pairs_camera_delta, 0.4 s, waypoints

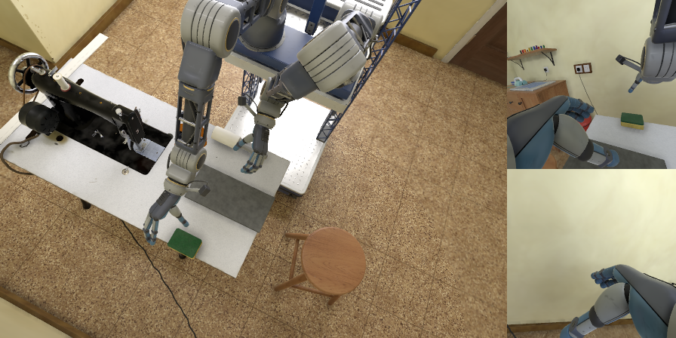R -229 171 834, 9 87 48, -79 36 -50, 81, tips 13 -10 103, 18 89 104, 3 90 105, -11 90 102. L -38 -31 916, -68 57 47, -33 -80 50, 70, tips 13 2 105, 18 -80 105, 3 -80 105, -10 -81 102. Camera 1052, 10 -38 -92

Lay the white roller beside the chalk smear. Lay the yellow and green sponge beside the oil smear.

R: position x=+7 y=+48 z=+63 rotation rx=+11.1 ry=-12.9 rz=-18.5 | L: position x=-32 y=-60 z=+109 rotation rx=+1.2 ry=+21.0 rz=+15.7 grip=+1 thumb thumb_x=+0 thumb_y=+0 thumb_z=+0 index index_x=+0 index_y=-1 index_z=+0 middle middle_x=+0 middle_y=+0 middle_z=+0 ring ring_x=+0 ring_y=+0 ring_z=+0
